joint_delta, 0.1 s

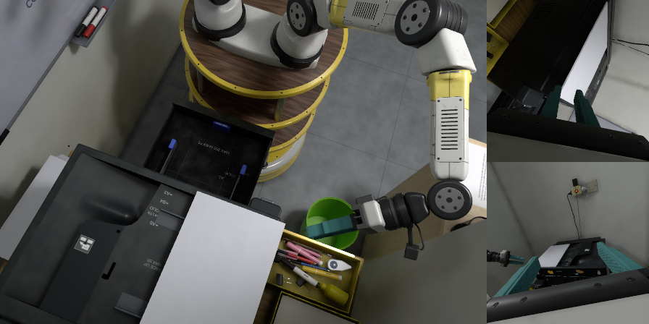R joints 24 -47 -16 139 69 54 86, 368 -220 633, 93 34 -12, 34 -94 -4, 110. L joints 49 39 28 71 35 72 -11, 698 329 406, 42 -74 -53, 26 -46 85, 26. Camera 921 200 1204, -37 -8 -93, -34 94 6

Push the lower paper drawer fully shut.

L559460514580507490475500
